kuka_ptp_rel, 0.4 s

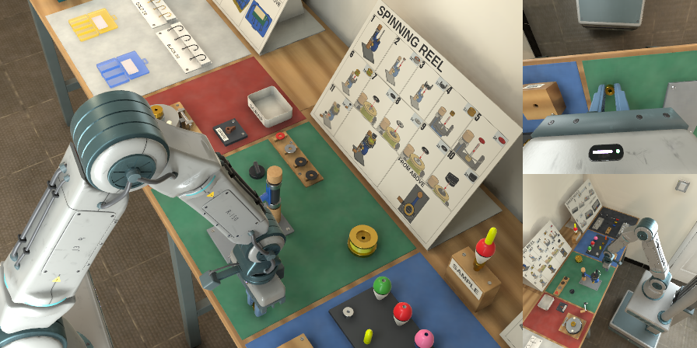R joints 2 25 3 130 -2 25 -5, 433 3 15, -1 0 -100, -12 99 1, 16. Torso joints 487. Base. Camera 192 -583 1168, 25 58 -78, 92 -39 0

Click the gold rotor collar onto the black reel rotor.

PTP_REL {A1 0.11, A2 -8.76, A3 0.82, A4 -1.84, A5 0.98, A6 10.57, A7 -0.18}
GRIP(0.2)
